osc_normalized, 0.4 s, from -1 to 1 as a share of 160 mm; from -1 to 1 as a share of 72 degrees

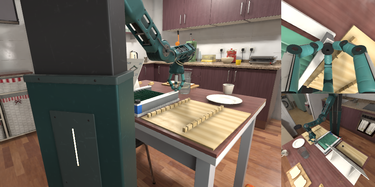R 549 -200 88, 0 0 -100, -49 -87 0, 24, tips 0 -21 152, 17 10 152, -17 10 153. Base. Camera -450 -238 322, 93 25 -26, 26 -97 -2

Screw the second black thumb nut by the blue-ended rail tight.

[-0.001, 0.004, 0.002, -0.006, 0.005, -0.662, 0.89, 0.000, -0.001, 0.001, 0.000, 0.004, 0.004, -0.008, 0.005, 0.007, 0.000, 0.000, 0.000]
